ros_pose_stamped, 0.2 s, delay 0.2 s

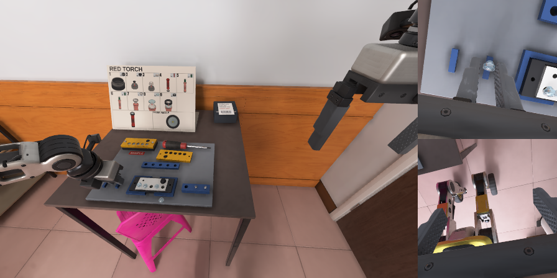R 301 -205 313, 0 0 -100, 0 -100 0, 110. L 384 328 36, 30 1 -95, 1 -100 0, 20. Base. Camera 124 5 461, 75 5 -66, 6 -100 0
right_pose: {position: {x: 0.3006, y: -0.2055, z: 0.3135}, orientation: {x: -1.000, y: 0.000, z: 0.001, w: 0.001}}
right_gripper: {position: 0.1100}
left_pose: {position: {x: 0.3841, y: 0.3278, z: 0.0355}, orientation: {x: -0.988, y: -0.007, z: -0.154, w: 0.003}}
left_gripper: {position: 0.0196}
base: {forward: 0.0000, left: 0.0000, turn_left: 0.000}

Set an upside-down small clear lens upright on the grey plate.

right_pose: {position: {x: 0.3006, y: -0.2054, z: 0.3135}, orientation: {x: -1.000, y: 0.000, z: 0.000, w: 0.000}}
left_pose: {position: {x: 0.3799, y: 0.3270, z: 0.0337}, orientation: {x: -0.934, y: -0.005, z: -0.357, w: 0.003}}
base: {forward: -0.0003, left: 0.0000, turn_left: 0.000}
